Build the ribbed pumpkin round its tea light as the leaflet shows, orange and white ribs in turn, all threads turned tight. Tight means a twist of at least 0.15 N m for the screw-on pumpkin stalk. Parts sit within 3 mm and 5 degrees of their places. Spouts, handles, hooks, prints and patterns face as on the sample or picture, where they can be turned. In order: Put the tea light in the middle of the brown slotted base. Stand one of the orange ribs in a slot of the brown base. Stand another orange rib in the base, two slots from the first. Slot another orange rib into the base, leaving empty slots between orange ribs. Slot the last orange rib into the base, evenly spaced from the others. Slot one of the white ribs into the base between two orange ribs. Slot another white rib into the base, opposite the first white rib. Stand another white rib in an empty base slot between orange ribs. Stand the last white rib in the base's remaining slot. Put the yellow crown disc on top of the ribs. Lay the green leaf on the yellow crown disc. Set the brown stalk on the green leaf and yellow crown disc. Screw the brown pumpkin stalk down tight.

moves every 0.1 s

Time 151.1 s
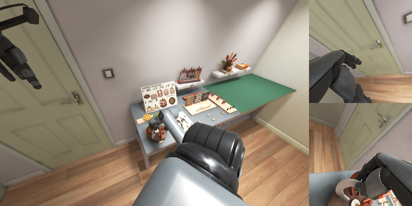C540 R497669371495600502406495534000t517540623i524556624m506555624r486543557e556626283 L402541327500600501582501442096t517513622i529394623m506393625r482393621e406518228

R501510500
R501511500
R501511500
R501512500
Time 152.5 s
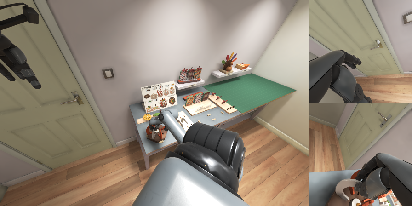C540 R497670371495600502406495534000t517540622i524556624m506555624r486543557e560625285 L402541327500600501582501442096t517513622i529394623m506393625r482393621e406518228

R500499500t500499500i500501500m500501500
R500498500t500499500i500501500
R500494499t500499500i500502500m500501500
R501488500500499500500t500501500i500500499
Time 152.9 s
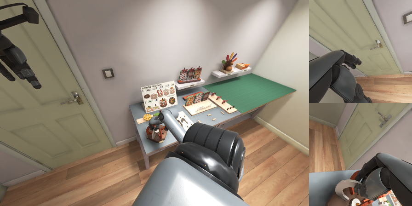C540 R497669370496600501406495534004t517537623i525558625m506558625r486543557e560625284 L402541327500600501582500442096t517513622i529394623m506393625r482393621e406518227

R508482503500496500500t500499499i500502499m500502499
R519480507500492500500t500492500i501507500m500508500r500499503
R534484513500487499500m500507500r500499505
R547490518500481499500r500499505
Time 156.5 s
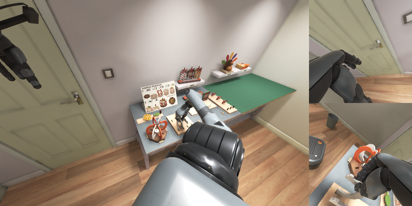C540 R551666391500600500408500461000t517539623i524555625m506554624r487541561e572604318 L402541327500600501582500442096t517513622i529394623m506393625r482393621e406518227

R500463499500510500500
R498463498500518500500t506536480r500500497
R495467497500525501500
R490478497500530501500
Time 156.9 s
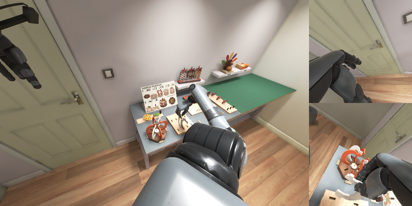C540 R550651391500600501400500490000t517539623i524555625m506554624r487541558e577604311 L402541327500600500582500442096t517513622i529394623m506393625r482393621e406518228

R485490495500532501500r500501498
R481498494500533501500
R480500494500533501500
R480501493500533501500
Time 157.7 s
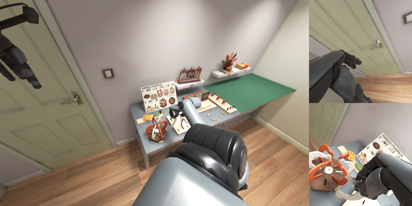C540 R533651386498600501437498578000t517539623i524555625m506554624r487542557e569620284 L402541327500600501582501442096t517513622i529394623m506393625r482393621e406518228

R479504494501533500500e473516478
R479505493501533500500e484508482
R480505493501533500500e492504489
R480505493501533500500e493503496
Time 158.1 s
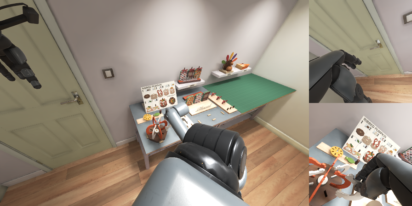C540 R524652383499600503481497598000t517539623i524555625m506554624r487542557e562624276 L402541327500600501582500442096t517513622i529394623m506393625r482393621e406518228

R480505494501532500500e493503502
R480507495501531500500e495502509
R482510495501529500500e497502514
R487516496501523500500e498502513
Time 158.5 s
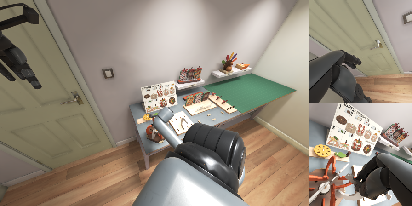C540 R516656380500600504525496597000t517539623i524555625m506554624r487542557e559625279 L402541327500600501582501442096t517513622i529394623m506393625r482393621e406518227

R493520498501515500500e495503506
R497519499500507500500
R499514500
R501507500
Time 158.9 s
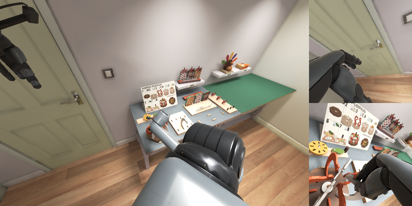C540 R515663380501600504534496594000t517539623i524555625m506554624r487542557e557626281 L402541327500600501582501442096t517513622i529394623m506393625r482393621e406518227

hold
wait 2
R501500500
R502501500500499501500
R503502500
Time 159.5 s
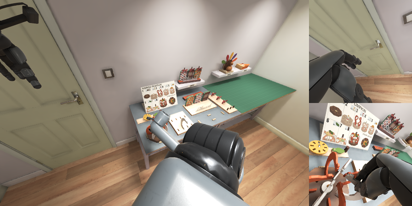C540 R515664380500600504534496594000t517539623i524555625m506554624r487542557e558626280 L402541327500600501582500442096t517513622i529394623m506393625r482393621e406518227

R504502501500499501500
R503503501
R502504500500499500500
R500505500
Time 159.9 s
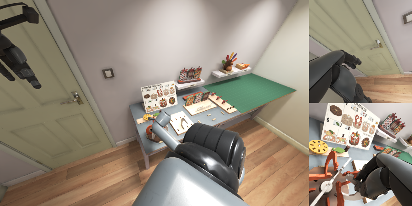C540 R516665380500600504532496595000t517539623i524555625m506554624r487542557e559625279 L402541327500600501582501442096t517513622i529394623m506393625r482393621e406518227

R500506500
R500506499
R500506499
R500508499
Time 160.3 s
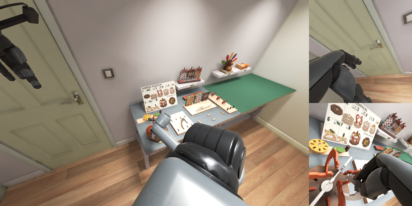C540 R516667380500600505532496595000t516539623i524555625m506554624r487542557e558626280 L402541327500600501582501442096t517513622i529394623m506393625r482393621e406518228

R500510500
R500512500
R500510501t507536480i498478489m500482490r500501500
R500509500
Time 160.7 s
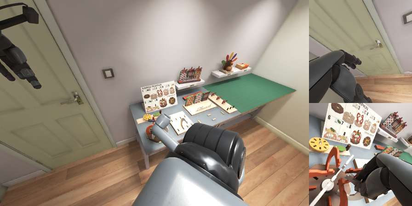C540 R516669380500600504532496595000t517539623i524555625m506554624r487542556e558626279 L402541327500600501582501442096t517513622i529394623m506393625r482393621e406518228

R500509499
R500509499
R501509500
R500510500
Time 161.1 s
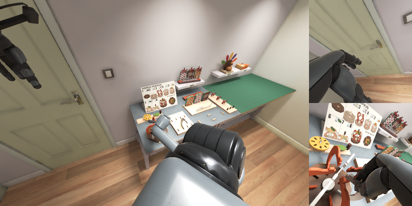C540 R516671381500600505532495595000t517539623i524555625m506554624r486543556e558626279 L402541327500600501582501442096t517513622i529394623m506393625r482393621e406518228

R500511500
R500510500
R500508500t506536479i498479490m500481489
R500505500
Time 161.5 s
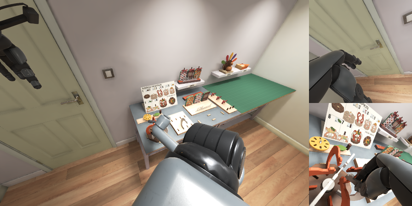C540 R516671381500600505532495595000t517539623i524555625m506554624r486543556e558626279 L402541327500600501582501442096t517513622i529394623m506393625r482393621e406518228

R500503500
R501501500
hold
R500501500
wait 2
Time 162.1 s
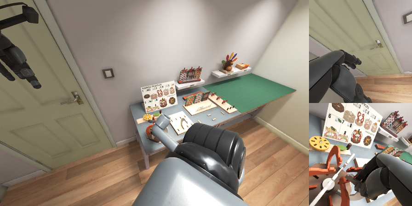C540 R516671380500600504532496595000t517539623i524555625m506554624r486543556e558626279 L402541327500600501582501442096t517513622i529394623m506393625r482393621e406518228

R500500500t505530486i499483493m500485492
Rt501512496i499493498m500494498
R500499500t500499500i500501500m500501500
R500498500
R500495500t500499499i500502499m500502499
R501490500t500501499i500500499m500500499
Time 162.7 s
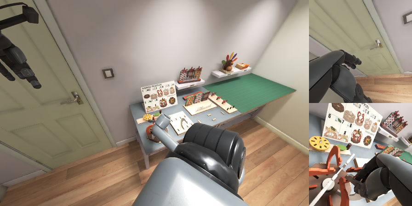C540 R516670380500600504532496595004t517536623i524558625m506557624r486543556e558626279 L402541327500600501582500442096t517513622i529394623m506393625r482393621e406518227

R506483502500503500500t500499500i500502500m500502500e504498504
R513479504500507500500t500492500i501508500m500508500r500499504
R525481509499513500500i501507500r500498506
R537487514499520501500r500498507
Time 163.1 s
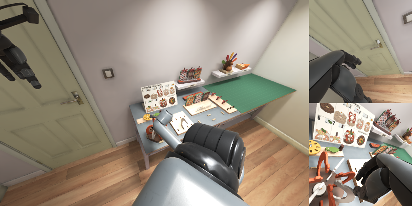C540 R522662382500600504542497591016t517531623i525563624m506563624r487541560e558626281 L402541327500600501582501442096t517513622i529394623m506393625r482393621e406518228

R546493517499525501500r500499505
R551498518499527500500t500500501m500501501r500500504
R552501519499528500500e494501522
R551504519499528500500
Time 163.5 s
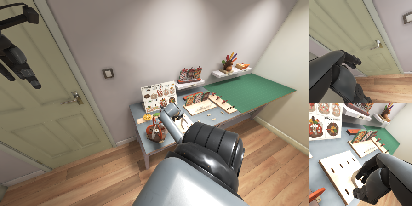C540 R543661390500600502574499568020t516528624i525565624m506565625r487540566e554627287 L402541327500600501582501442096t517513622i529394623m506393625r482393621e406518227

R546506518499525500500r500500501
R541507515499521500500
R528506510500514499500
R514503505500508499500
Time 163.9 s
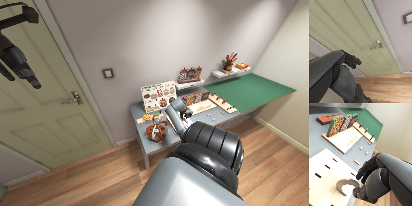C540 R560664396499600500591500542020t516529624i525565624m506565625r487540567e552626296 L402541327500600501582501442096t517513622i529394623m506393625r482393621e406518227

R505501502
hold
hold
hold
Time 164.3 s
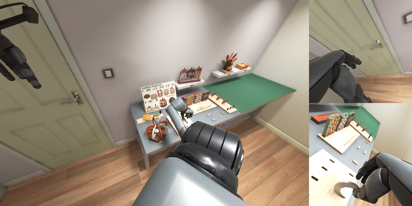C540 R561664397500600500592500540020t516529624i525565624m506565625r487540567e552626298 L402541327500600501582501442096t517513622i529394623m506393625r482393621e406518228

R502504501
R503508502t500504500i500498500m500496500
R502511502t500506500i500496500m500494500
R501512501t500506500i500496500m500494500
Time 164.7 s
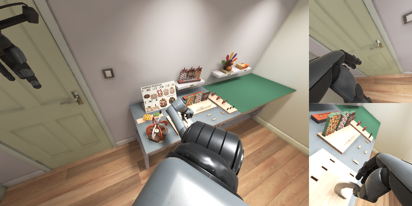C540 R562667398500600500592500540014t517532624i525563624m506562625r487540567e551626298 L402541327500600501582501442096t517513622i529394623m506393625r482393621e406518227

R500510500t500505500i500496500m500494500
R500506500t500505500i500496500m500494500
R500504500t500505499i500495500m500494499
R500504499t500501499i500495500m500499499
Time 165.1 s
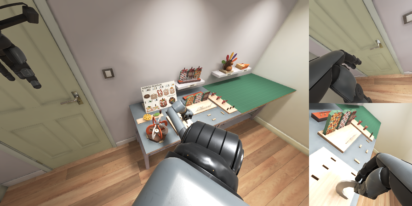C540 R562670398500600500592500540003t516537624i524558625m506556625r487540567e551626298 L402541327500600501582501442096t517513622i529394623m506393625r482393621e406518228

Ri500495500
Rt501507498i500497499m500496498
Rt503523491i499491496m500489495r500500498
Rt505536482i499484492m500483491r500500497
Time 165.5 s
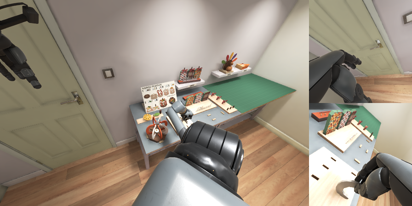C540 R562670398500600500592500540001t516538623i524555625m506555624r487541566e551626298 L402541327500600501582501442096t517513622i529394623m506393625r482393621e406518228

Rt506539479i499481491m500481490
R500501500t506537479m500481489r500500497
R500499500r500500497
R500491499r500500497
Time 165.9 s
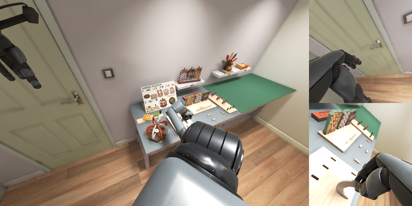C540 R562670398500600500592500540000t516539623i524555624m506555624r487541562e551626298 L402541327500600501582501442096t517513622i529394623m506393625r482393621e406518228

R499482499r500500497
R495471499500499500500e505497502
R488462499500496500500t507536480r500501497
R476458498500492500500
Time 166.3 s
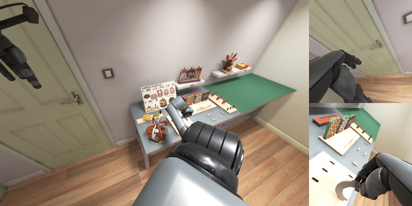C540 R560659398500600501591499542000t516539623i524556624m506555624r487541559e552625298 L402541327500600501582501442096t517513622i529394623m506393625r482393621e406518227

R463457497500489500500
R455459496500488499500i498481490r500501499
R452461496501487499500
R452463496501486499500e493498513
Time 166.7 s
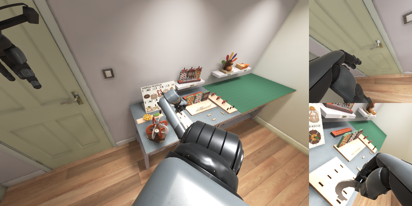C540 R545643396501600501583498555000t516539623i524556624m506555624r487542557e549626301 L402541327500600501582501442096t517513622i529394623m506393625r482393621e406518228

R451465496500486500500e492497516
R448472496500485500500e488498516
R444481496500485500500e485499513
R441491496501484499500
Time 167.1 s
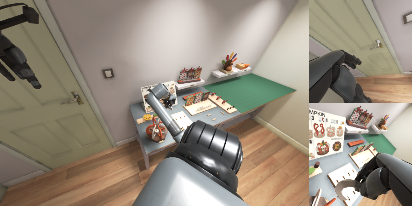C540 R520629394502600503567497574000t516540623i524556624m506555624r486542557e545625307 L402541327500600501582501442096t517513622i529394623m506393625r482393621e406518228

R439500495501483499500
R442507495500483500500
R448511496501484500500
R461525497501486500500
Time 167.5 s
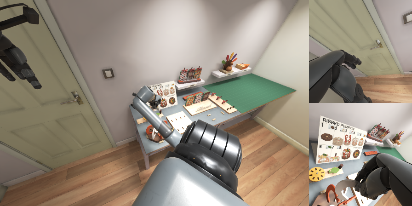C540 R495631392503600505547495588000t516540623i524556624m506555624r486542557e538625309 L402541327500600501582500442096t517513622i529394623m506393625r482393621e406518227

R476539498501489501500e506504489
R490550499500492501500e513504485
R499552499500495501500e513503484
R502548499500497500500e510503486
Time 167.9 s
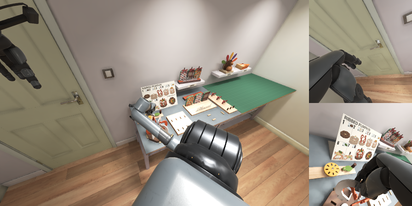C540 R488650391502600505536494593000t516540623i524556624m506555624r486542557e541627304 L402541327500600501582501442096t517513622i529394623m506393625r482393621e406518227

R501540500e506502490
R501527500
R500516500
R501507499
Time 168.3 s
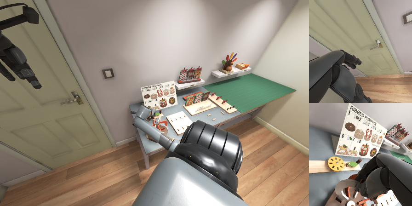C540 R489663391502600505535494594000t516540623i524556624m506555624r486542557e543627301 L402541327500600501582500442096t517513622i529394623m506393625r482393621e406518227

R501502499
hold
hold
hold
R501501500499499501500
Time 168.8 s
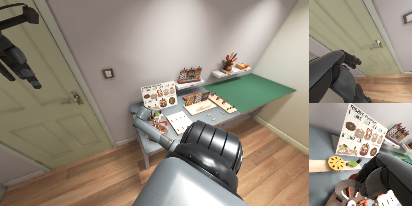C540 R489663391502600506535494594000t516540623i524556624m506555624r486542557e543627301 L402541327500600501582501442096t517513622i529394623m506393625r482393621e406518227

R501502500499498501500
R501504500
R500505500
R500505500
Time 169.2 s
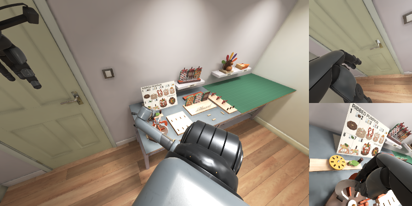C540 R489665391501600505533495594000t516540623i524556624m506555624r486542557e543627301 L402541327500600501582501442096t517513622i529394623m506393625r482393621e406518227

R500505500
R500507499
R500509499
R501511500
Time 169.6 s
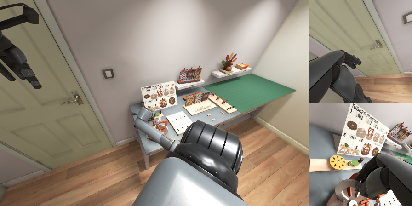C540 R489666392501600506533494594000t516540623i524556624m506555624r486542557e543627301 L402541327500600501582501442096t517513622i529394623m506393625r482393621e406518228

R501513500
R501515500
R501517500498500499500
R501519499
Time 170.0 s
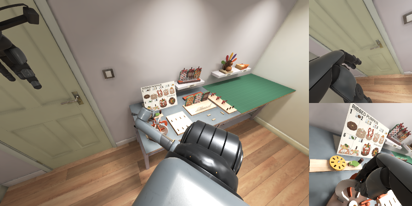C540 R489666393501600506533494594000t516540622i524556624m506555624r486542557e543628302 L402541327500600501582501442096t517513622i529394623m506393625r482393621e406518229

R501521499
R501524499
R502526499
R502527499
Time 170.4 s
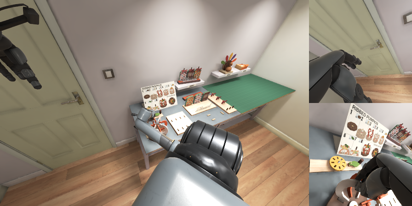C540 R488666393501600507533493594000t516541622i524556624m506555624r486542557e543628302 L402541327500600501582501442096t517513622i529394623m506393625r482393621e406518229

R499499506500500500500
hold
hold
hold
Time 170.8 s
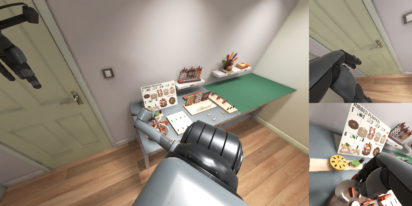C540 R489668392501600506533494594000t516540622i524556624m506555624r486542557e543627299 L402541327500600500582500442096t517513622i529394623m506393625r482393621e406518226

hold
hold
hold
hold
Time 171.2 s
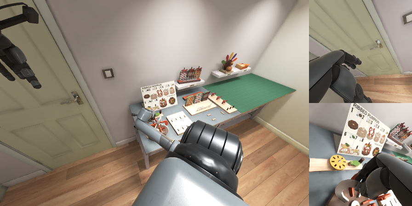C540 R489668392501600506533494594000t516540622i524556624m506555624r486542557e543628300 L402541327500600501582501442096t517513622i529394623m506393625r482393621e406518227

R499498499
R500500498
R500503496
R501505496
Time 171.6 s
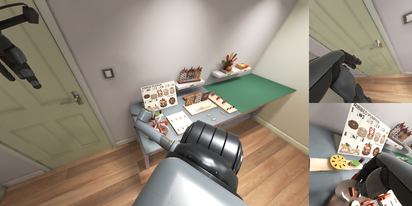C540 R489668392501600506533494594000t516540622i524556624m506555624r486542557e543628300 L402541327500600501582501442096t517513622i529394623m506393625r482393621e406518227

R501506497
R501505499
R501507499500500500500
R501510499
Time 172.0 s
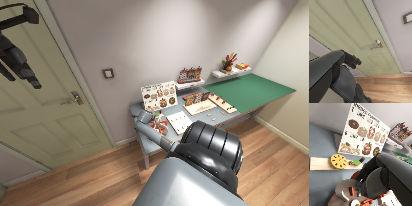C540 R489669392501600508533493594000t516540622i524556624m506555624r486542557e543628300 L402541327500600501582501442096t517513622i529394623m506393625r482393621e406518228

R501511499
R501512499
R501510499
R502506499 L500501503
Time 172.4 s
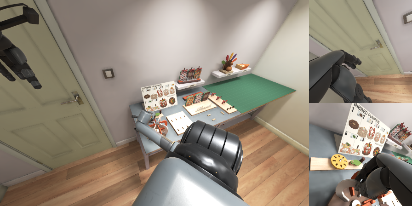C540 R489670392501600508533492594000t517540622i524556624m506555624r486542557e543628300 L402541327500600501582501442096t517513622i529394623m506393625r482393621e406518228

R502503499
R501502499
R501502499
hold
hold
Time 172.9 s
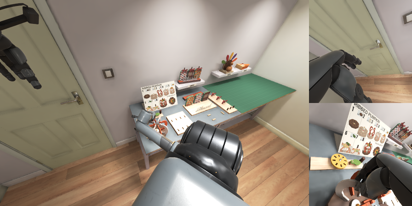C540 R489670391501600507533493594000t517540622i524557624m506555624r486542557e543628299 L402541327500600501582501442096t517513622i529394623m506393625r482393621e406518228

R501501499t503519492i499490496m500489495
Rt499500500i500499500m500499500
R501500499t500499500i500501500m500501500
R501499499t500499500i500502500m500502500
R501496500t500499499m500502499
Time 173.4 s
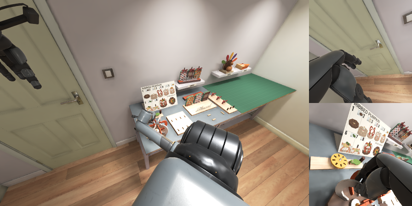C540 R489670391501600507533493594004t517537623i525559625m506558625r486542557e543628299 L402541327500600501582500442096t517513622i529394623m506393625r482393621e406518227

R501490500t500498500i500502500m500502500
R504481501500499500500t500495500i500504500m500504500r500499504
R510476502499497500500r500499505
R522479504498494500500t500491501i501508500m500508500r500499505e521494502
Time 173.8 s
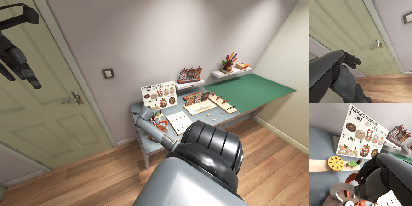C540 R492662392501600506530494595013t517533623i525563625m506562625r487541561e545627299 L402541327500600501582500442096t517513622i529394623m506393625r482393621e406518228

R533485507498491500500t500487501i501512500m500512500r500499505
R541492509497488501500t500483500i502516500m500516500r500499504
R544496510497488501500t500486500i501512500m500513500r500499503
R534499508498491500500r500500502
